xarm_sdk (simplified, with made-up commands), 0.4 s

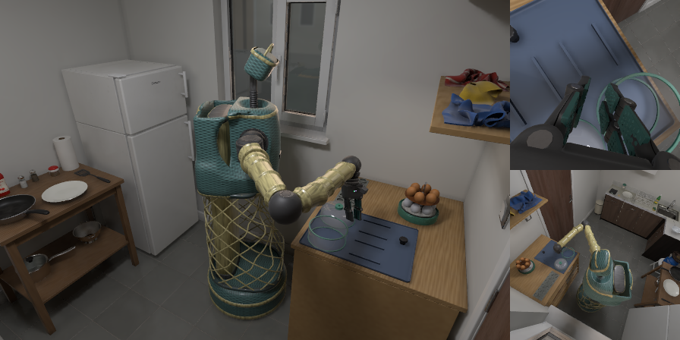R 572 -380 127, 14 -36 -92, -94 -35 -1, 26. Base. Camera 319 -1563 956, -15 87 -47, 99 17 0
arm.set_servo_cartesian([572.0, -380.0, 127.4, -179.7, -23.0, -69.4])
arm.set_gripper_position(197)
base.move(0.0, 0.0, 0.0)

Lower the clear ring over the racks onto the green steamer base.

arm.set_servo_cartesian([552.5, -388.3, 120.8, -180.0, -25.6, -69.3])
base.move(-0.1, 0.0, 0.0)
